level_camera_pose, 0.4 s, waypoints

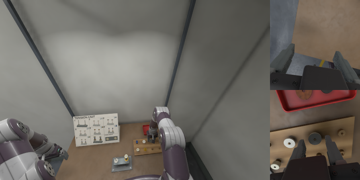R 159 903 463, 0 100 -1, 100 0 10, 48. L -515 721 240, 0 100 0, 97 0 23, 94. Base. Camera 959, 0 56 83, 100 0 0
R540726366500600499600500510048 L371680310500600500597500523094 B500500500

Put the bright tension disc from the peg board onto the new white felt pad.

R540731366500600499600500510048
